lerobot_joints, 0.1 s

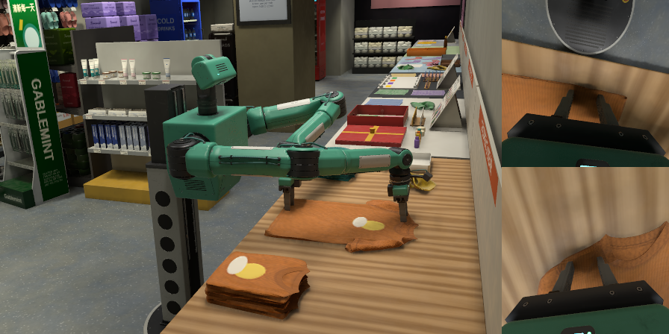R joints 92 1 -101 49 -87 78 -131, 764 19 16, 13 0 -99, -1 -100 0, 45. L joints 101 20 -107 131 -91 73 -70, 349 31 14, 0 0 -100, 0 100 0, 45. Torso joints 503. Base. Camera 844 -1680 727, -34 89 -30, 94 34 -5
{"right_j1.pos": 91.6, "right_j2.pos": 1.0, "right_j3.pos": -101.2, "right_j4.pos": 49.1, "right_j5.pos": -87.3, "right_j6.pos": 77.7, "right_j7.pos": -131.3, "right_grip.pos": 41, "left_j1.pos": 101.4, "left_j2.pos": 20.3, "left_j3.pos": -107.2, "left_j4.pos": 131.4, "left_j5.pos": -90.8, "left_j6.pos": 73.2, "left_j7.pos": -70.3, "left_grip.pos": 41, "t1.pos": 502.7, "forward.pos": 0.0, "left.pos": 0.0, "turn_left.pos": 0.0}

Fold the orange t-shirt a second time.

{"right_j1.pos": 91.3, "right_j2.pos": 0.8, "right_j3.pos": -101.3, "right_j4.pos": 48.8, "right_j5.pos": -87.4, "right_j6.pos": 77.5, "right_j7.pos": -131.4, "right_grip.pos": 41, "left_j1.pos": 101.1, "left_j2.pos": 20.2, "left_j3.pos": -107.5, "left_j4.pos": 131.4, "left_j5.pos": -91.1, "left_j6.pos": 73.1, "left_j7.pos": -70.3, "left_grip.pos": 41, "t1.pos": 502.4, "forward.pos": 0.0, "left.pos": 0.1, "turn_left.pos": 0.0}
